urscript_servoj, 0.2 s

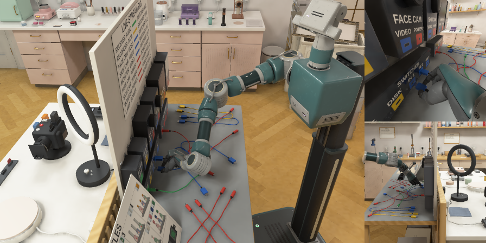R joints 79 -1 -109 62 -134 107 -1, 651 -30 54, 60 -22 -77, -19 -97 12, 6, tips 18 32 124, 15 63 125, 7 45 62, -10 43 55, -22 42 51. Torso joints 732. Base. Camera 772 929 972, -17 -80 -58, -97 23 -3
servoj([1.3838, -0.0093, -1.9069, 1.0777, -2.3408, 1.8600, -0.0151])
rq_move(238)
set_thumb([0.018, 0.032, 0.124])
set_index([0.015, 0.063, 0.125])
set_middle([0.007, 0.045, 0.062])
set_ring([-0.010, 0.043, 0.055])
set_little([-0.022, 0.042, 0.051])
set_torso([0.732])
set_base([0.000, 0.000, 0.0000])

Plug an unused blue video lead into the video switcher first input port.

servoj([1.3851, -0.0149, -1.9084, 1.0437, -2.3437, 1.8367, -0.0356])
rq_move(255)
set_thumb([0.019, 0.043, 0.121])
set_index([0.017, 0.052, 0.122])
set_ring([-0.010, 0.043, 0.056])
set_base([0.000, 0.000, -0.0001])
